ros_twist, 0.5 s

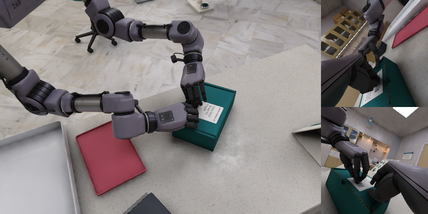R 630 -118 854, 42 51 -75, 76 25 60, 11, tips 16 35 124, 22 62 126, 5 61 125, -12 61 122, -31 63 110. L 634 -52 848, 34 -37 -86, 6 92 -38, 0, tips 13 -45 122, 21 -51 126, 5 -52 126, -11 -51 122, -29 -52 110. Base. Camera 728 -617 1487, -24 61 -75, 95 29 -6

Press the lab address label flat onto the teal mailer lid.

right_twist: {linear: {x: -0.041, y: -0.053, z: 0.096}, angular: {x: 0.00, y: 0.00, z: 0.00}}
right_gripper: {position: 0.045}
right_thumb: {thumb_x: 0.007, thumb_y: -0.011, thumb_z: -0.003}
right_index: {index_x: 0.002, index_y: 0.023, index_z: 0.000}
right_middle: {middle_x: 0.000, middle_y: 0.024, middle_z: 0.000}
right_ring: {ring_x: -0.002, ring_y: 0.022, ring_z: 0.000}
right_little: {little_x: -0.005, little_y: 0.019, little_z: 0.000}
left_twist: {linear: {x: 0.009, y: 0.114, z: 0.108}, angular: {x: -0.01, y: 0.00, z: 0.02}}
left_gripper: {position: 0.076}
left_thumb: {thumb_x: -0.004, thumb_y: 0.108, thumb_z: 0.010}
left_index: {index_x: 0.012, index_y: -0.108, index_z: 0.004}
left_middle: {middle_x: 0.000, middle_y: -0.101, middle_z: 0.006}
left_ring: {ring_x: -0.008, ring_y: -0.100, ring_z: 0.002}
left_little: {little_x: -0.019, little_y: -0.088, little_z: -0.007}
cmd_vel: {linear: {x: 0.000, y: 0.000}, angular: {z: 0.000}}
